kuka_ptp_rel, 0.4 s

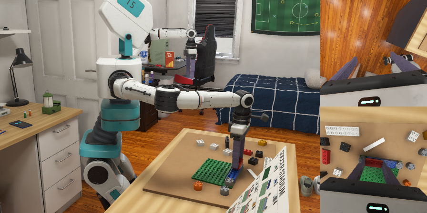R joints 94 61 -97 76 -87 86 -132, 513 -443 66, 0 0 -100, -55 -84 0, 62. L joints -34 132 37 79 124 -92 15, 478 402 267, 0 0 -100, 0 -100 0, 128. Torso joints 310. Base. Camera 87 -1510 610, 10 96 -28, 99 -10 1

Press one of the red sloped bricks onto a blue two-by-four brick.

R: PTP_REL {A1 -0.79, A2 -0.03, A3 -0.10, A4 -0.06, A5 -0.17, A6 -0.85, A7 -0.02}
R: GRIP(52.3)
